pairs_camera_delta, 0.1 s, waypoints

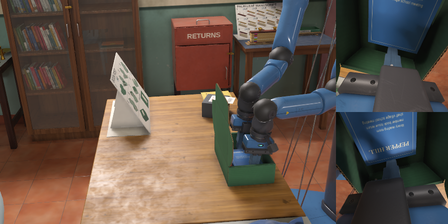R 278 131 1526, -10 92 39, -99 -6 -11, 0. L 293 197 1362, -10 91 40, 99 5 12, 0. Base. Camera 788, -4 -91 -41

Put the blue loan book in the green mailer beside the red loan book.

R: position x=+0 y=+4 z=-5 rotation rx=-2.0 ry=-0.9 rz=-0.2 grip=+1 | L: position x=+2 y=+6 z=+7 rotation rx=+1.9 ry=+0.0 rz=+0.0 | base forward=+0 left=+0 turn_left=+0.0
